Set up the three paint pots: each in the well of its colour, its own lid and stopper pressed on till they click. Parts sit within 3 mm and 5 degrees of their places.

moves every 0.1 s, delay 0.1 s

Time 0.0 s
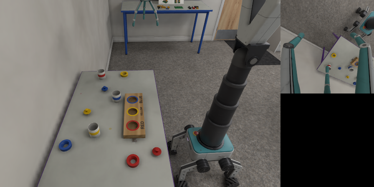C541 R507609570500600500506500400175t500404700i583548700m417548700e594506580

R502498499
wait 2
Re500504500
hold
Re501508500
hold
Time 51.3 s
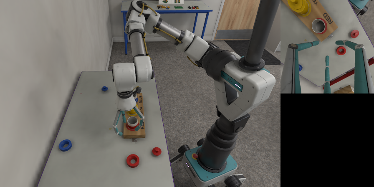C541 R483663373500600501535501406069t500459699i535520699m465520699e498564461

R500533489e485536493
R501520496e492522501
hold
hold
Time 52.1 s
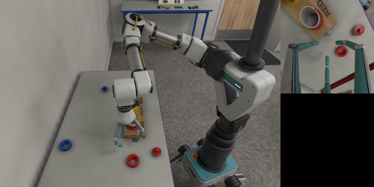C541 R483674368500600500535500406069t500459699i535520699m465520699e492576456

R501499499 B500525500
B500540500
B500546500
B500542500
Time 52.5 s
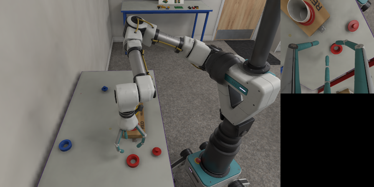C541 R487674358500600499535500406069t500459699i535520699m465520699e495576447

B500528500
hold
hold
hold
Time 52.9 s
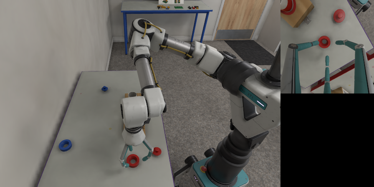C541 R492674345499600501535501406069t500459699i535520699m465520699e500576435

hold
hold
hold
hold
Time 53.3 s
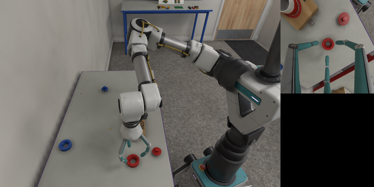C541 R490674350500600500535500406069t500459699i535520699m465520699e499576438

hold
hold
hold
R501510501
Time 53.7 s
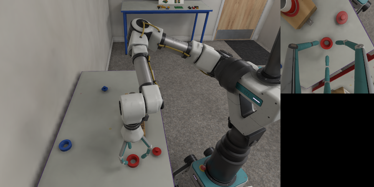C541 R491674348499600500535500406069t500459699i535520699m465520699e499576436

R500520502e496513500
R500528502e494520499
R500528501t500503500i498499500m502499500e494522500
R501522500t500505500i496498500m504498500e495519500
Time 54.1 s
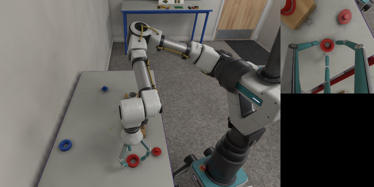C541 R490682349500600500535500406068t500459699i535520699m465520699e498580436

R501513499t500505500m504498500e497512501
R501505499t500505500i496498500m504498500e498508499
Rt500505500i496498500m504497500e499504501
Rt500505500i496498500m504497500
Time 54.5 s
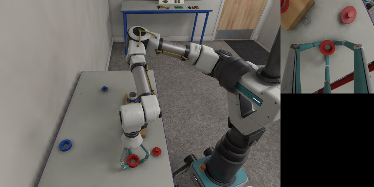C541 R490687349500600500535500406057t500466700i531518699m469518699e497584436

Rt500501500i499499500m501499500
Rt500517495i478487494m522487494
R501497500t500535488i458475482m543476482
R501486501t500546481i444467470m556468470
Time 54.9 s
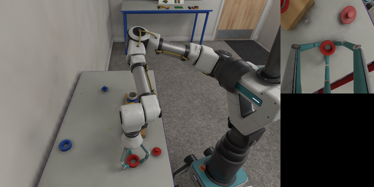C541 R490687349500600500535500406053t500468699i529518699m471517699e497584436

R501473504i444466470
R501459514t500542483i444465470m555467471
R500453527i445464470e513481532
R500457542e517486546
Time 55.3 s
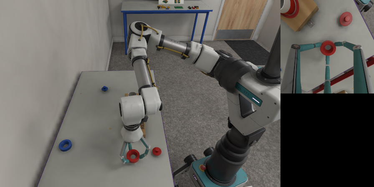C541 R490677352499600500535500406051t500471697i528519699m473517699e498580439

R499466552e519494554
R500478560
R499487562e527498557
R499491563e530500555
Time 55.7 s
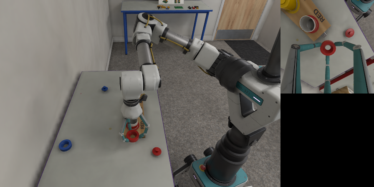C541 R489666371499600499535500406051t500471697i528519699m473517699e505576457

R500494561e531506553
R500499550e525515544
R500503537
R501503520
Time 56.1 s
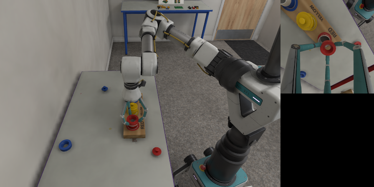C541 R489664390499600499535499406051t500471697i528519699m473517699e516578477

R501500508
hold
R501499499
hold
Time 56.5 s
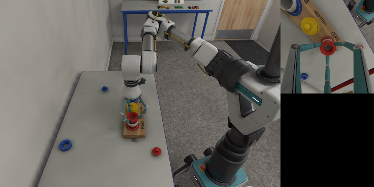C541 R489665395499600500535500406051t500471697i528519699m473517699e519580481

Rt500541485i445464470
R501502500
R500506500
R500510500
R500511500
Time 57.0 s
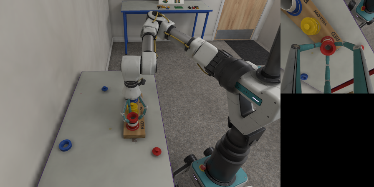C541 R489666395500600500535500406051t500471698i528518699m473517699e519580481

R501512500
R502512499m555468470
R501512499
R501511499
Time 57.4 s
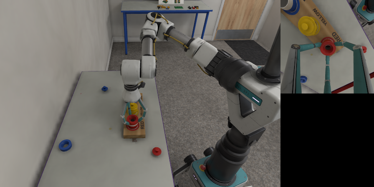C541 R488671395500600500535500406051t500471698i529518699m473517699e518582481

R501509500
R502510500
R501510500
Rt500543483i444467472m553467473
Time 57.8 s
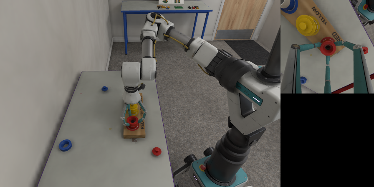C541 R488673395499600500535500406050t500471698i529517699m474518698e518582480

R501509501
hold
hold
R502505500t500523493i470482490m529482490
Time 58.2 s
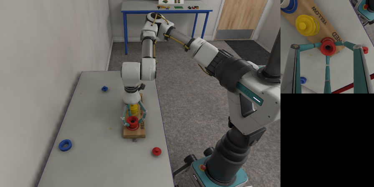C541 R488673395499600499535500406050t500471697i529517699m474517698e518583480

R502501500t500499500i500500501m500500501
R501500500i501500500
R502499500t500499500i501501500m499501500
R502498500t500499500i501500500m499500499
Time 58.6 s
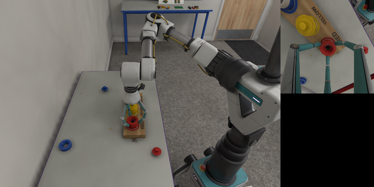C541 R488673395500600500535500406055t500469697i532519699m472519699e518582480

R502495499t500498500i501500500m499500499
R502485498t500490501i507504500m492504500e501500501
R505475494t500498502i499499500m500498501
R515473483t500508502i492495501m507494502
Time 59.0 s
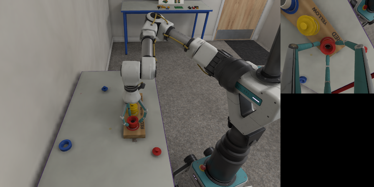C541 R488670395499600500535500406066t500462698i536521699m467521698e518582480

R527477469m509493501
R535488457t500511500i490494500m509494500
R539498452t500505500i495497500e481482461
R541506452t500505500i495497500m505497500e479489459
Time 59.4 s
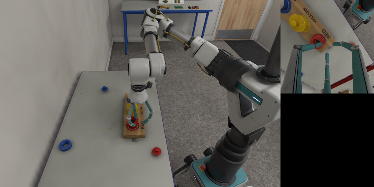C541 R496664386499600500535500406043t500473700i525515700m476514700e515575474

R541510453t500501500i498499500m502499500
R539514454t500517494i479488492m521488492
R536517457t500501500i498499500m501500500
R528520466m495503502e484504463
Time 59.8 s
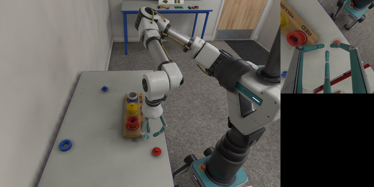C541 R510667369499600501535501406022t500482698i516509698m486508698e508570457

R520520478
R511513489
R505506496
hold
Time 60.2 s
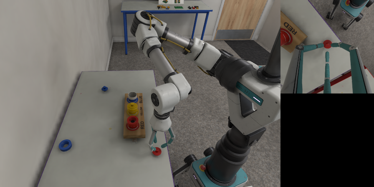C541 R518674359499600500535501406031t500479700i519511700m481511700e503571444

hold
R501506499
R501514498
R501520498
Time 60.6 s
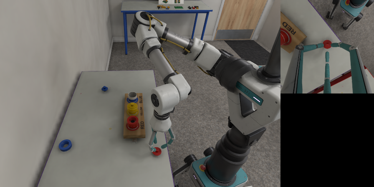C541 R518676359500600500535500406031t500479700i519511700m481511700e503571444

R501520499t500503500i497498500m503498500
R501514500500500500500t500505500i495497500m505497500
R501508500t500505500
Rt500505500i495497500m505497500
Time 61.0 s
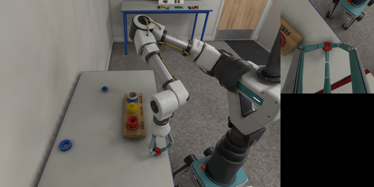C541 R518682359500600500535500406022t500483700i515509700m485509700e501574442

Rt500505500i495497500m505497500
Rt500505500i495497500m505497500
Rt500501499i498499499m502499499
Rt500507497i491495496m509495496
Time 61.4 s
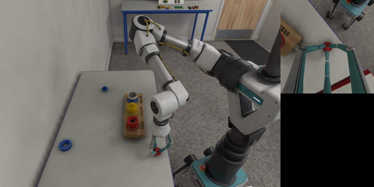C541 R518683359500600500535500406014t500487700i512507700m488507700e501575442

R501498500t500513495i483490493m517490493
R501486501t500517494i479488491m521487491e503497507
R498472503m521488490
R491461512
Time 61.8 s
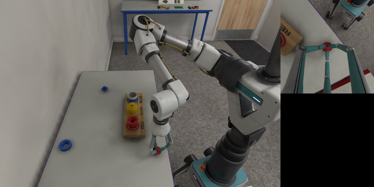C541 R518682359500600500535500406012t500488699i511506699m489506699e501575442

R482457523e518487539
R472463536e521497553
R465471544e522506556
R462478548e523511555
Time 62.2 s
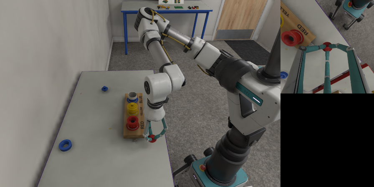C541 R510667369500600500535500406011t500488699i511506699m489506699e507570455

R461480548e523513550
R462482548501500500500e522515544
R463485546e520516537
R471497536
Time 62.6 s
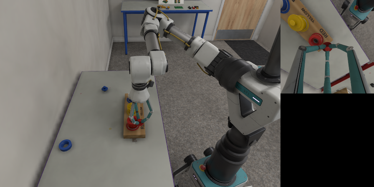C541 R496660386500600499535499406011t500488699i511506699m489506699e515574473

R481508524
R491509511
R498505504
hold
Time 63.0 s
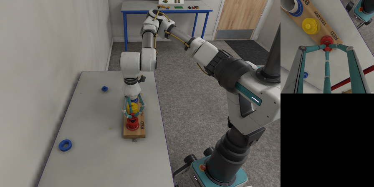C541 R489662395501600500535500406011t500488699i511506699m489506699e519578481

hold
hold
R502501499
R502503500
R502506500
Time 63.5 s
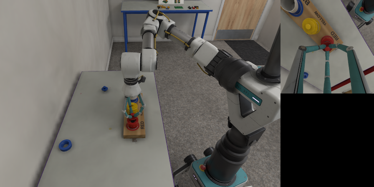C541 R489663395500600500535500406011t500488699i511506699m489506699e519579481

R502507500
R502510499
R501512499
R501513499t500515495i479489491m520487491
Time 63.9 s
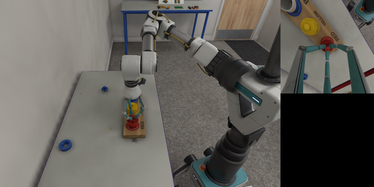C541 R489666395500600500535500406011t500488699i511506699m489506699e519580481

R501512500
R501510500
R501512500
hold
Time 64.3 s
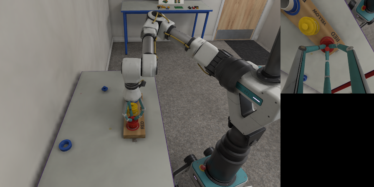C541 R489668395499600500535500406011t500488699i510506699m490506699e518580480

R501511500
hold
hold
R501507500t500508497i490494496m510494496
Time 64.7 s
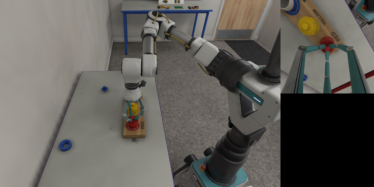C541 R489668395499600500535500406011t500488699i510506698m490506699e518580480

R501503500t500500501i500500501m500500501
R501500499t500499500i501500500m499500500
R502499499t500498500i501501500m498501500
R502499499t500498500i502501500m498501500
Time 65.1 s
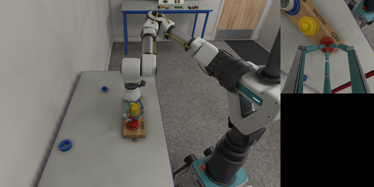C541 R489668395500600500535500406014t500486699i512506699m488507699e518580480

R502498500t500497500i502502500m498502500
Rt500490501i508505501m491505501
R501495499t500495501i504503501m495503501
R500485499500499500500t500493500i506504500m493504500e501502502
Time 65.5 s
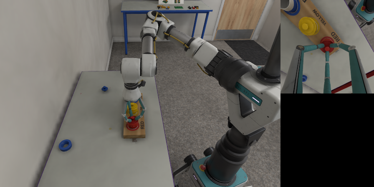C541 R489668395500600500535500406028t500479699i517509699m483510699e518580480

R495476499500497500500t500491500i509505500m492505500e502497501
R479475501500497500500t500486500i513508500m488507500e500495498
R461481503500496500500t500485500i514508500m487508500e495494491
R447492504500496500500m491505500e490499487
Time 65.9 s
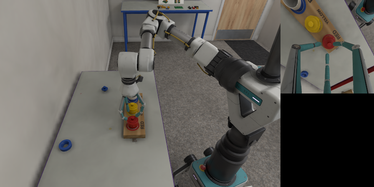C541 R485661395500600500538500407054t500466700i529517699m472517699e519579480

R442502504500496500500t500496500e485503482
R441509504500497501500e483506480
R441512504500497501500e482507478
R442514505500496501500e482503474
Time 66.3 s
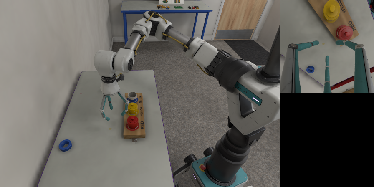C541 R466661396501600500542499409068t500459699i535520699m465520699e514578474

R442515505500496501500e481499469
R441514504500496502500
R442514504501497502500
R444517505501497502500
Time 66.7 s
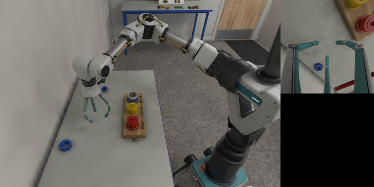C541 R442668398501600500547499412068t500459699i535520699m465520699e508578464

R448520504500496501500
R461522503500496501500
R475520502500496501500
R488513501
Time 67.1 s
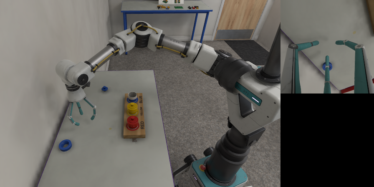C541 R424676400501600500551499414068t500459699i535520699m465520699e501584451

hold
hold
hold
hold
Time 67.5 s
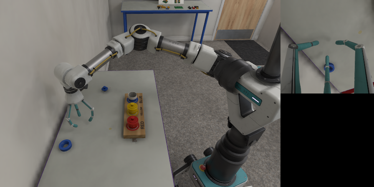C541 R422678400500600500552500415068t500459699i535520699m465520699e499586448

hold
B503504500
B511513500
B521524500
B530534501
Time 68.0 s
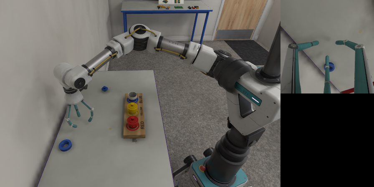C541 R422678399500600500552500415068t500459699i535520699m465520699e498586446

B535540501
B535540501
B530533500
B521523500
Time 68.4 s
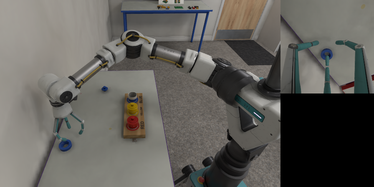C541 R414678376500600500552500415068t500459699i535520699m465520699e491586425

B510510501
hold
hold
hold
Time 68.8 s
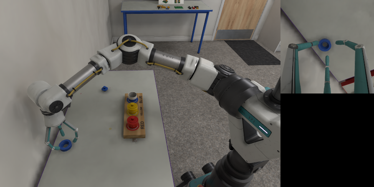C541 R411678368500600501552500415068t500459699i535520699m465520699e488586418

hold
hold
hold
hold
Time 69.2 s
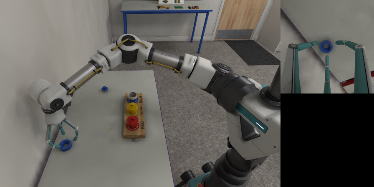C541 R410678370500600500552500415068t500459699i535520699m465520699e488586418

hold
hold
R497501499
R494503498
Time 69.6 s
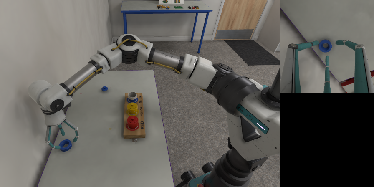C541 R411678369500600500552500415068t500459699i535520699m465520699e488586418

R494508497
R497512498
R499515500
R500516500t500503500i498499500m502499500
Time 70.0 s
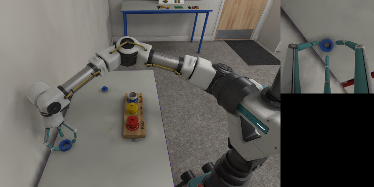C541 R409681369500600500552500415068t500459699i535520699m465520699e487588415

R501514500t500505500i496498500m504498500
R502509499t500505500
Rt500505500i496498500m504498500
Rt500505500i496498500m504497500
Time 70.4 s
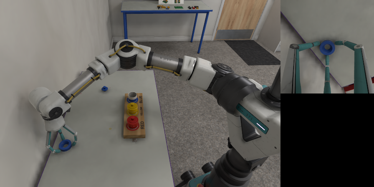C541 R408686369500600500552500415061t500464700i532519699m468519699e486590414

Rt500505500i496498500m504497500
Rt500499500i496498500m499500500
Rt500516496i480488495m520488495
R503497501t500534488i460476484m542476483
